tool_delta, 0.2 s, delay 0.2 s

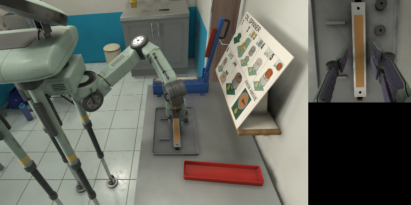R 51 705 717, 3 95 30, 100 -1 -7, 44. Base. Camera 778, -5 63 77, 100 8 0

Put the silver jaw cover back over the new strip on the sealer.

R488500519502501497500
